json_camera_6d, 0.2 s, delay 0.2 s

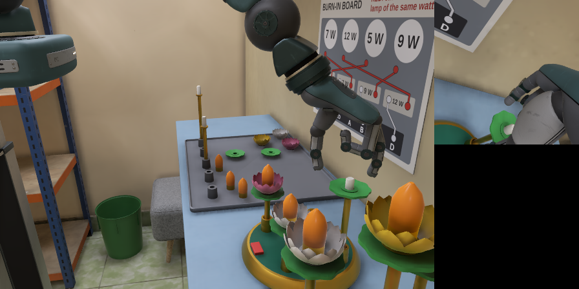R 194 31 503, 4 93 36, 93 10 -35, 41, tips 14 9 124, 15 86 126, 7 44 67. Base. Camera 1193, -3 -93 -36
{"arm": {"position": [0.194, 0.031, 0.503], "rotation": [0.367, -0.344, 0.865, 0.930, 0.100, -0.355], "gripper": 0.041, "thumb": [0.014, 0.009, 0.124], "index": [0.015, 0.086, 0.126], "middle": [0.007, 0.044, 0.067]}, "base": [0.000, 0.000, 0.000]}

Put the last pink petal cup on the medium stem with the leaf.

{"arm": {"position": [0.197, 0.000, 0.595], "rotation": [0.228, -0.352, 0.908, 0.973, 0.047, -0.226], "gripper": 0.041, "thumb": [0.014, 0.008, 0.124], "index": [0.015, 0.086, 0.126], "middle": [0.006, 0.044, 0.074]}, "base": [0.000, 0.000, 0.000]}
